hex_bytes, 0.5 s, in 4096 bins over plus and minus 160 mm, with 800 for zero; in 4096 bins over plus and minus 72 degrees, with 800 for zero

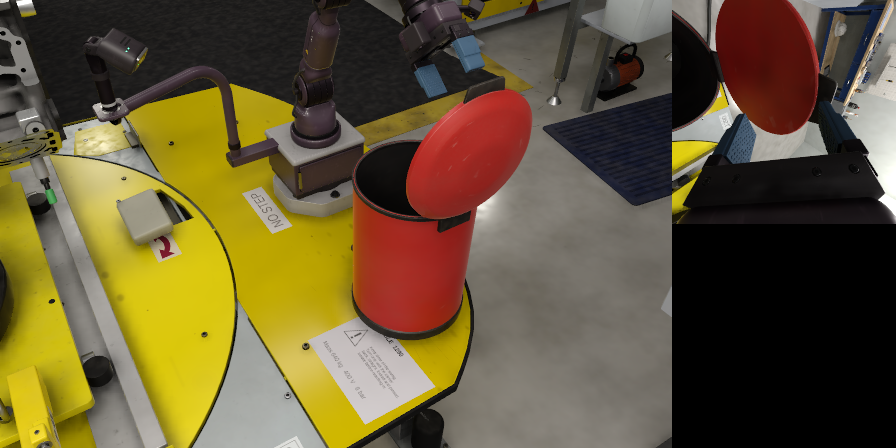R 175 492 897, 41 65 -64, 52 -74 -43, 78. Camera 1088, -1 67 75, 100 2 0

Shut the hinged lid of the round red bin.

7D69519847BE7CA9462A4
